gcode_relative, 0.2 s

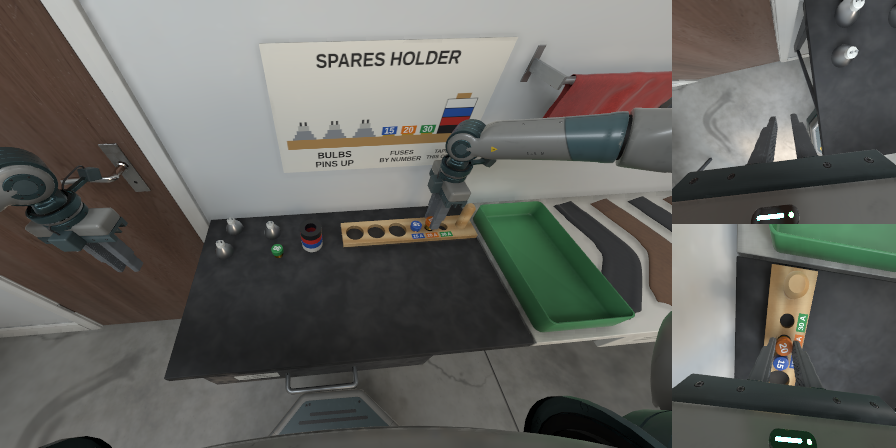R 599 -317 856, 0 0 -100, -100 -1 0, 30. L 467 445 913, 1 -1 -100, -4 -100 1, 26. Base. Head -4 50. Camera 132 -5 1421, 64 -4 -77, -7 -100 0

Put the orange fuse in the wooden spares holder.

T1 G91 G1 X-0.1 Y-0.5 Z-4.0 A0.0 B0.0 C0.0 S27.2
